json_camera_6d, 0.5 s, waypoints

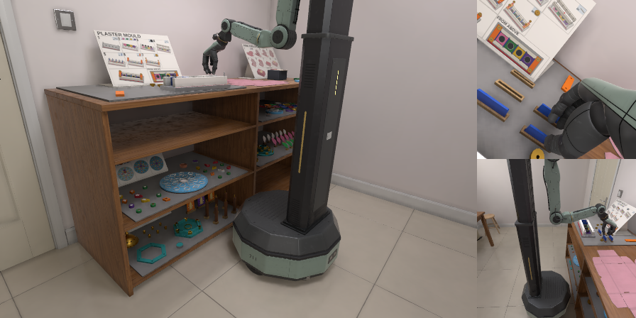R -160 -511 1595, -2 94 34, -76 -24 61, 21, tips 20 36 149, 31 76 150, 8 76 150, -13 48 80. Base. Camera 1045, 2 -94 -35
{"arm": {"position": [-0.160, -0.511, 1.595], "rotation": [-0.653, 0.241, -0.718, -0.757, -0.239, 0.608], "gripper": 0.021, "thumb": [0.020, 0.036, 0.149], "index": [0.031, 0.076, 0.150], "middle": [0.008, 0.076, 0.150], "ring": [-0.013, 0.048, 0.080]}, "base": [0.000, 0.000, 0.000]}

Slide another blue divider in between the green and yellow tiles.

{"arm": {"position": [-0.161, -0.479, 1.605], "rotation": [-0.653, 0.253, -0.714, -0.757, -0.235, 0.609], "gripper": 0.021, "thumb": [0.019, 0.036, 0.149], "index": [0.031, 0.076, 0.150], "middle": [0.008, 0.076, 0.150], "ring": [-0.013, 0.048, 0.079]}, "base": [0.000, 0.000, 0.000]}
